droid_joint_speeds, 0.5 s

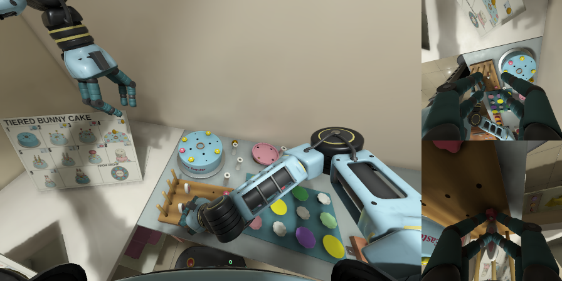R joints 79 19 -110 135 -143 68 157, 260 67 59, 25 43 -87, -87 49 0, 13, tips 19 -15 130, 19 14 130, -19 6 127, -19 -6 127. L joints 145 47 -126 92 -45 96 9, 444 233 362, -9 -16 -98, 89 -46 0, 29, tips 19 23 131, 19 -22 131, -19 -22 131, -19 23 131. Torso joints 682. Base. Camera 132 0 579, 66 -1 -75, -1 -100 0

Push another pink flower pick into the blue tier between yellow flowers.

[0.24, 0.08, 0.32, 0.04, 0.49, 0.04, -0.15, 1.00, 0.000, -0.005, 0.003, 0.000, 0.010, 0.005, 0.000, 0.009, 0.005, 0.000, -0.009, 0.005, 0.00, 0.00, 0.00, 0.00, 0.00, 0.00, 0.00, 0.74, 0.000, 0.000, 0.000, 0.000, 0.000, 0.000, 0.000, 0.000, 0.000, 0.000, 0.000, 0.000, 0.000, 0.000, 0.000, 0.000]
